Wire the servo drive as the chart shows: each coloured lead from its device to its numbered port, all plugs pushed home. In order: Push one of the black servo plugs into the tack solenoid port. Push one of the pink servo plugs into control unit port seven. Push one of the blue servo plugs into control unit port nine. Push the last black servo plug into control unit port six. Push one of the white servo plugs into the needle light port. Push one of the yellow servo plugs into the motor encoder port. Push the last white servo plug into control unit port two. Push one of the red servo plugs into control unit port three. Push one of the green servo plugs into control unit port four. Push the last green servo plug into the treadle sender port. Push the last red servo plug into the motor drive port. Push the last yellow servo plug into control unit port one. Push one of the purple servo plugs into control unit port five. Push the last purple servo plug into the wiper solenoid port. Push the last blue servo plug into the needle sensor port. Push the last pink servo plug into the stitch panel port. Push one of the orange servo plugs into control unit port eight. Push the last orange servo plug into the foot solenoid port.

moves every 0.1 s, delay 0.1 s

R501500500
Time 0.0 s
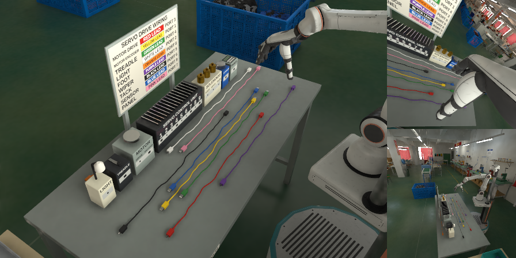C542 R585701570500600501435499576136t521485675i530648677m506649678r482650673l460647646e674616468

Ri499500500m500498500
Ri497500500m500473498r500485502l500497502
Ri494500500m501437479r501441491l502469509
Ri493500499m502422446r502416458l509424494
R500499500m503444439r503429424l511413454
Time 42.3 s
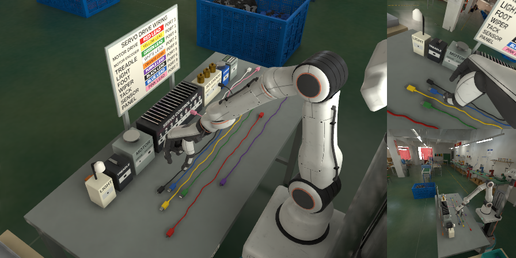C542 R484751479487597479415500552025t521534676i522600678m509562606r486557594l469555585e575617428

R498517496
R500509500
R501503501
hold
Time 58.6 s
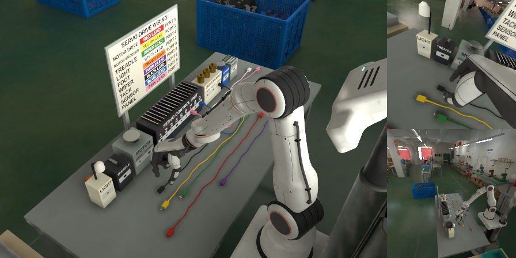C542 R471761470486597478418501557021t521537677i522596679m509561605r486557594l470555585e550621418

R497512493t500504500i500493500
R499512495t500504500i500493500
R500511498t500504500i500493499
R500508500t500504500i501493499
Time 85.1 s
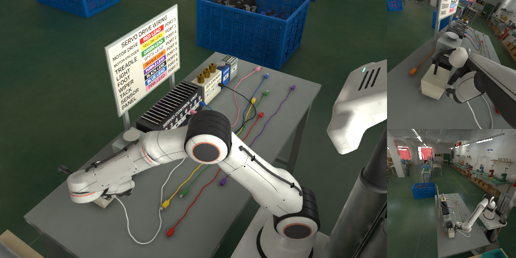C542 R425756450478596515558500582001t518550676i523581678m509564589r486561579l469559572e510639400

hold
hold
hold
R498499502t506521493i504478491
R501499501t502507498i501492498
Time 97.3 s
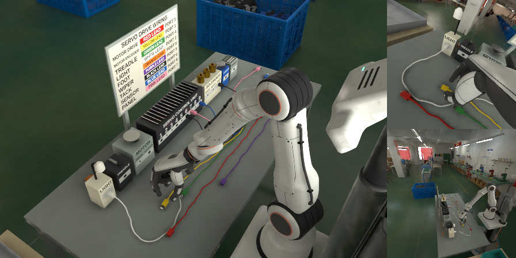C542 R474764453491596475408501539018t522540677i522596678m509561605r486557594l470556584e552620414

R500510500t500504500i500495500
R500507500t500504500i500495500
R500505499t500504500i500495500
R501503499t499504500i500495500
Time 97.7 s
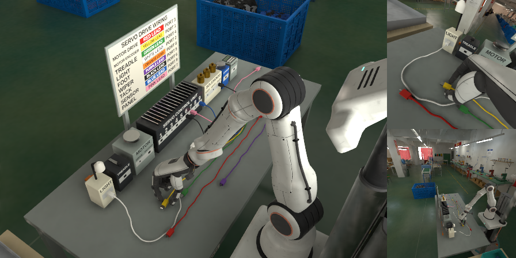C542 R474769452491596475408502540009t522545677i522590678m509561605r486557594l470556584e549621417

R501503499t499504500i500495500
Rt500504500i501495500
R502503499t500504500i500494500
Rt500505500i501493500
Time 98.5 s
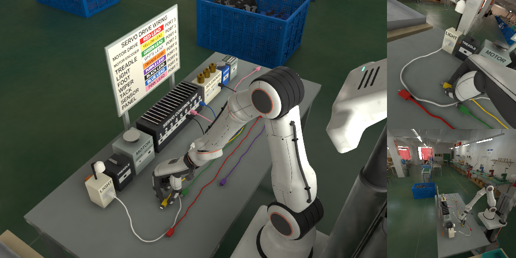C542 R474769452490597476408500540001t521551677i522584678m509562605r486557593l470556584e549621417

R501498499m500500495r500500496l501501496
R501490499t502520493m500500495r500500496l501501497
R501481500t502513496i502485495m500500496r500500496l500501497
R501474502500502500500t501511497i501487496m500500496r500501496l500501497
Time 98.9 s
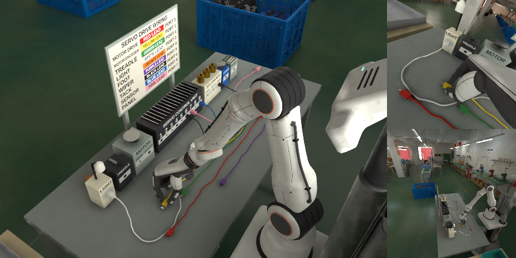C542 R474766452490597476408501540000t521552676i523583678m509562597r486557587l470557578e552620414

R500471504500505500500t502513496i502485495m500500496r499501496l500501497
R499476508501510499500t502516495i502483494m500500496r499501496l500501497
R499483512501515499500t502518494i503481493m500500496r499501496l500501497
R499491514501517499500t502520493i503479492m500501497
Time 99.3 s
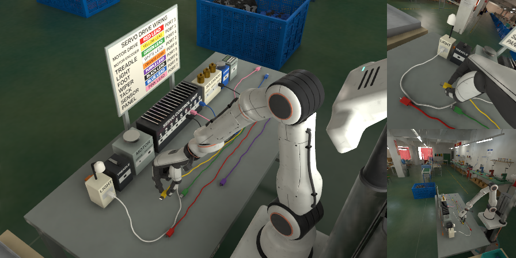C542 R474755455488597478414501550000t521551676i522583678m509562592r486558582l470559574e559617406

R499495515501518499500r500502498
R498497515501518499500m500502498r500502499l500500499
R498497516502518499500t503520493r500502499
R499497516502518499500
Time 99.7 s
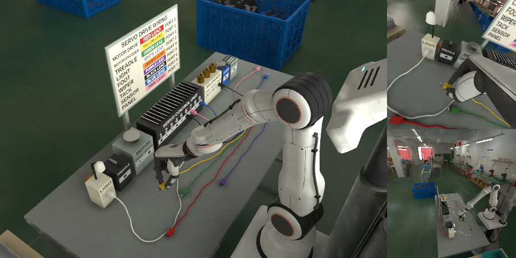C542 R473753462484597482431501572000t521552676i522583678m509564589r486560580l469559572e560616403

R499497515501518499500
R498496516501518499500
R498496516501518499500
R498496516501518499500
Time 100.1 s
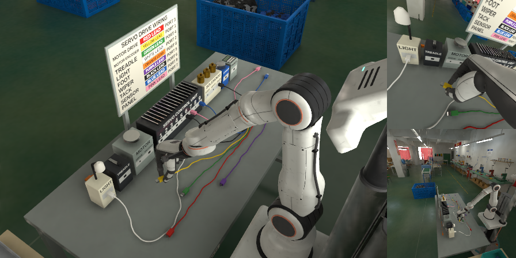C542 R472753469480597488453501588001t521552676i522583678m509564589r486560579l469559572e558617403

R498496516502518500500
R499496515502518500500
R498496515501518500500
R498497515501518500500
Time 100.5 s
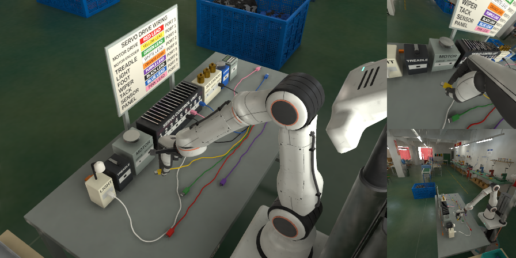C542 R471751477478597495479500598001t521552676i522583678m509564589r486560579l469559572e555617404

R498498515501518500500
R498497514501518500500
R498497514501518500500
R498497514500517500500
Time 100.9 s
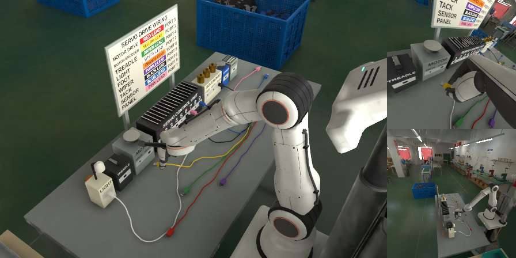C542 R469750483476597502507500600001t521552676i522583678m509564589r486560579l469559572e549619407

R498498514500518500500
R498498513501518501500
R498499513501518501500
R496502515501518501500
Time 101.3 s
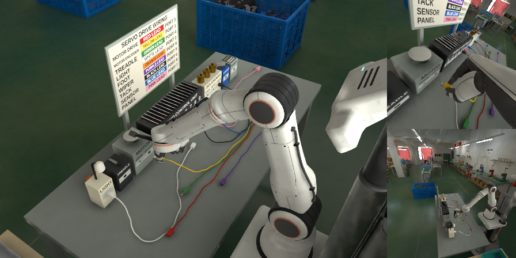C542 R468749490476597509534500594001t521552676i522583678m509564589r486560579l469559572e542622410

R493507516500517501500
R490514515500512501500
R489518512501506500500
R494512506501502500500
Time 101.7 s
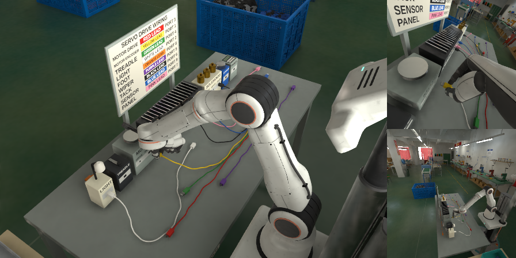C542 R465754497478597513554501584000t521552676i522583678m509564589r486560579l469559572e532627417

Rt503517495i503483494r499501499
R501498500t503519494i503481493
Rt502513496i502487496
Rt502508498i502491498
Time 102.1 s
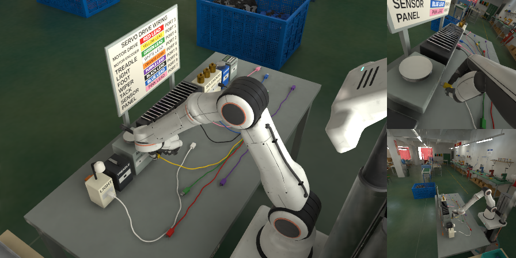C542 R463756498478596514554500584001t521552676i522583678m509564589r485561579l469559572e531628417

hold
R500498500i501490497
R498498501
R497498502
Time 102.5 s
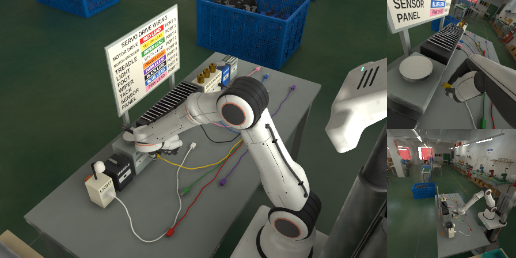C542 R463756498478596514554500584002t522551676i523583678m509564589r485561579l469559572e531628417

R497499503
R497499503
R497499502
R498499501
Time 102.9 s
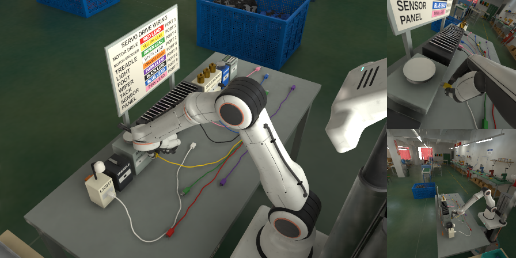C542 R461755499478596514554500584002t522551677i522583678m509564589r485561579l469559572e529629418

Rt502511497
Rt502513496i502488496
Rt502515495i502486495
R500499500500501500500t503519493i503481493
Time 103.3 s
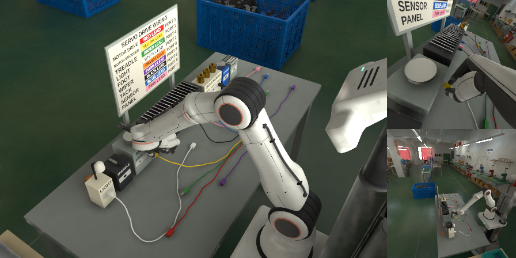C542 R461755499478596514554500584001t521551676i522583678m509564589r485561579l469559572e529629418

R499499500500503500500t504525491i505474490
R498499500500505501500t504527490i505473489
R497499500500506501500i505472489
R496499500500506501500
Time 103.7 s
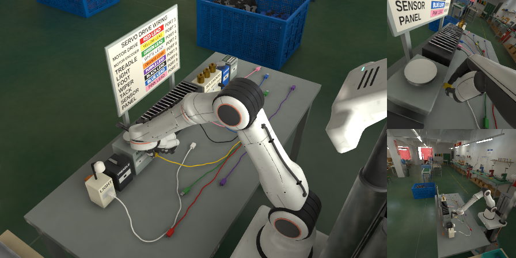C542 R461755499478596515559501581000t521552676i523583678m509564589r485561579l469559572e528630419

R496499500
R497499501501502501500
R497499502
R496499502
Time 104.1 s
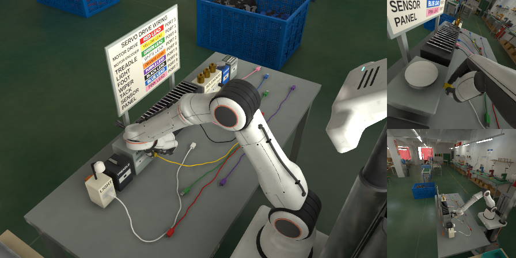C542 R460756500479596517563500577000t520553676i524583678m509564589r485561579l469559572e526631419

R496498502500499500500t507526490
R495498502
R495499502
R495499503
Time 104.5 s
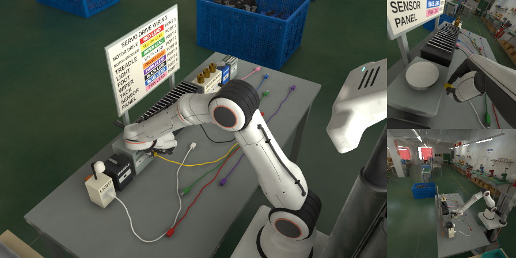C542 R460755500479596517563500577000t519553675i524584679m509564589r485561579l469559572e526632419

R494499503
R493499503
hold
R495499502t509525491i504471488
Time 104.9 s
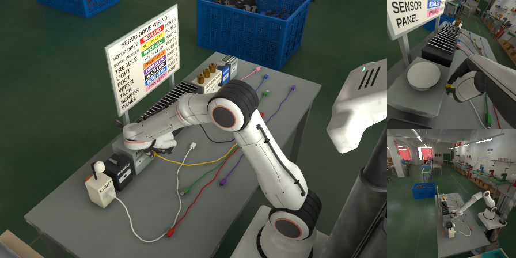C542 R459756501479596517563500577000t519553675i524584679m509564589r485561579l469559572e525632419

hold
hold
R497498501t507519493i501477491
R500498499t502506498i499492497
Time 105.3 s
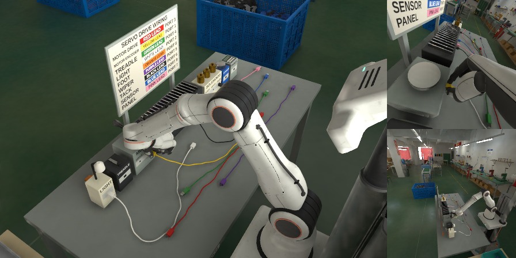C542 R459756500479596517563500577000t520553676i526584679m509564589r485561579l469559572e525632419

Rt499499500i499500500
R500498500t499499500i500501500
R501493499t500498500i501501500
R502488499t501498500i501502500
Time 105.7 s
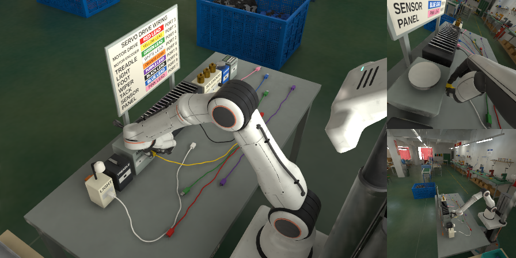C542 R458755500479596517563500578003t519551676i525586679m509564589r485561579l469559572e526631419

R505480499500502500500t501494500i500505499m500499503r500499502l500499502
R509475500500505500500t501488500i498510499m500499508
R513479503500510500500t501486501i497511500m500499508r500497509l501497507
R517488507499515499500t501489501i497508500m499500509r500498506l501499504
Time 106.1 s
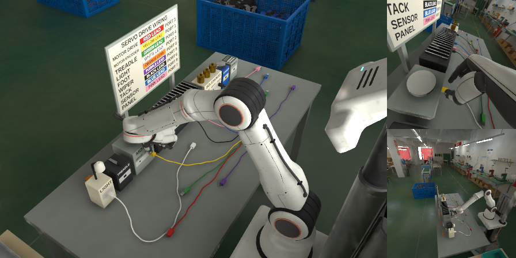C542 R462746501480596519569500573018t520540676i523595678m509563596r485559582l468558575e530629417

R518496509499517499500m499499508r501496506l502498508
R517501509500517499500m500500503r501498505l501499506
R518502509500518499500m500500503
R517502509500517499500m500500503l500500503
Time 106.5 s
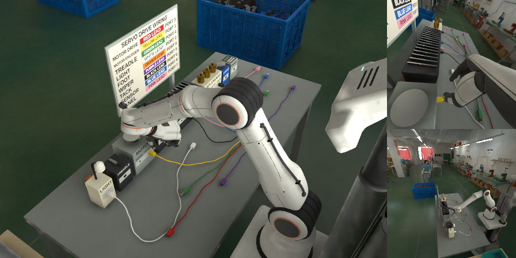C542 R469745504485596522583500555025t521535677i522599678m509562602r486556590l470556583e528631420

R516502510500517499500m500500503r500501502
R516502509500518500500m500500502
R516501509500517500500r499501502
R516501509500517499500
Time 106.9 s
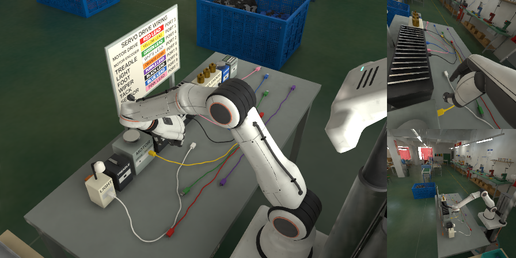C542 R476746509492597525595500531025t521534677i522599678m509562605r486557592l469556585e525634425

R515502509500517500500
R515502508500517500500
R516501508500517500500
R515501509501517500500
